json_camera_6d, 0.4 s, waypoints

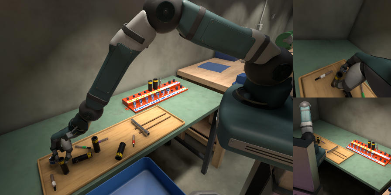R -312 224 578, -11 98 19, -93 -17 34, 18, tips 15 24 124, 15 70 126, 7 44 74. Base. Camera 554, -3 -87 -49
{"arm": {"position": [-0.312, 0.224, 0.578], "rotation": [-0.365, 0.144, -0.920, -0.925, -0.169, 0.340], "gripper": 0.018, "thumb": [0.015, 0.024, 0.124], "index": [0.015, 0.070, 0.126], "middle": [0.007, 0.044, 0.074]}, "base": [0.000, 0.000, 0.000]}

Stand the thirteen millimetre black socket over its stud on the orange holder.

{"arm": {"position": [-0.312, 0.225, 0.579], "rotation": [-0.365, 0.145, -0.920, -0.925, -0.169, 0.340], "gripper": 0.005, "thumb": [0.015, 0.032, 0.124], "index": [0.016, 0.059, 0.126], "middle": [0.007, 0.044, 0.074]}, "base": [0.000, 0.000, 0.001]}
